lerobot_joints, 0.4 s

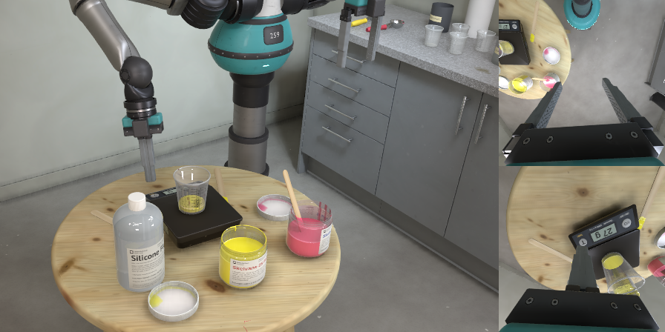R joints 49 119 -88 129 -106 38 -124, 203 -434 82, 27 -3 -96, 58 81 13, 0. L joints 119 10 -95 77 117 -97 68, 399 -36 349, 0 0 -100, 0 100 0, 80. Torso joints 373. Camera 1187 -949 744, -68 55 -50, 60 79 5
{"right_j1.pos": 49.4, "right_j2.pos": 118.7, "right_j3.pos": -87.9, "right_j4.pos": 129.1, "right_j5.pos": -106.0, "right_j6.pos": 37.6, "right_j7.pos": -123.9, "right_grip.pos": 0, "left_j1.pos": 118.6, "left_j2.pos": 9.8, "left_j3.pos": -94.5, "left_j4.pos": 77.4, "left_j5.pos": 117.5, "left_j6.pos": -96.5, "left_j7.pos": 68.2, "left_grip.pos": 100, "t1.pos": 373.4}

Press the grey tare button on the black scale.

{"right_j1.pos": 48.9, "right_j2.pos": 112.4, "right_j3.pos": -91.8, "right_j4.pos": 125.7, "right_j5.pos": -113.8, "right_j6.pos": 35.2, "right_j7.pos": -117.3, "right_grip.pos": 0, "left_j1.pos": 118.6, "left_j2.pos": 9.7, "left_j3.pos": -94.5, "left_j4.pos": 77.3, "left_j5.pos": 117.5, "left_j6.pos": -96.5, "left_j7.pos": 68.2, "left_grip.pos": 100, "t1.pos": 373.3}
